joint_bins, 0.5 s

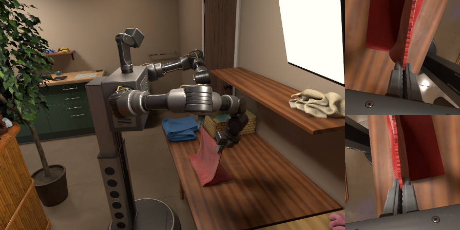R joints 104 31 -122 87 -60 40 -139, 515 -229 201, -33 32 -89, 92 32 -22, 3. L joints 104 9 -107 105 -58 17 -62, 438 3 220, -16 -21 -96, -92 -31 23, 3. Torso joints 795. Base. Camera 354 -1197 822, -6 92 -40, 100 4 -6

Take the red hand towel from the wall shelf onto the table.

110 112 124 93 144 126 114 0 115 131 115 111 137 107 103 6 128 128 128 128
